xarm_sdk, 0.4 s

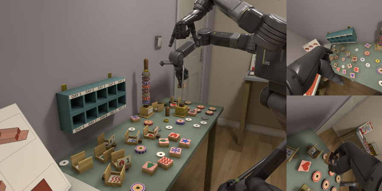R 386 -425 158, -18 9 -98, -47 -88 0, 24, tips 15 20 124, 14 74 125, 7 45 63, -10 43 56, -22 42 51. L 541 20 449, 0 0 -100, -100 0 0, 72, tips 15 12 123, 15 -105 124, 6 -43 74, -10 -40 66, -21 -39 59. Base. Camera 855 898 499, -15 -95 -29, -99 16 -1
right.set_servo_cartesian([385.6, -424.8, 158.2, 179.8, 11.4, -28.4])
right.set_gripper_position(214)
right.move_thumb(15.0, 20.0, 123.8)
right.move_index(14.4, 73.6, 125.1)
right.move_middle(6.5, 44.7, 63.1)
right.move_ring(-10.4, 42.9, 55.9)
right.move_little(-21.9, 41.6, 51.3)
left.set_servo_cartesian([541.3, 19.9, 449.4, 179.9, 0.1, -89.9])
left.set_gripper_position(635)
left.move_thumb(15.1, 12.3, 123.0)
left.move_index(15.5, -105.5, 123.8)
left.move_middle(6.0, -43.3, 74.0)
left.move_ring(-9.7, -40.1, 66.2)
left.move_little(-21.1, -38.7, 59.4)
base.move(0.0, 0.0, 0.0)

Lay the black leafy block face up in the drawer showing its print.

right.set_servo_cartesian([402.7, -475.2, 92.7, 180.0, 11.0, -36.8])
right.set_gripper_position(80)
right.move_thumb(15.5, 33.9, 120.9)
right.move_index(16.3, 58.9, 122.2)
right.move_middle(6.5, 44.7, 63.0)
right.move_ring(-10.6, 43.3, 55.6)
right.move_little(-21.2, 40.7, 52.1)
left.set_servo_cartesian([541.1, 20.1, 449.4, 179.9, 0.1, -89.9])
left.set_gripper_position(634)
left.move_thumb(15.0, 11.9, 123.1)
left.move_index(15.7, -105.6, 124.2)
left.move_middle(6.0, -43.3, 73.9)
left.move_ring(-9.8, -40.2, 66.2)
left.move_little(-20.9, -38.7, 59.3)
base.move(-0.1, 0.0, 0.0)
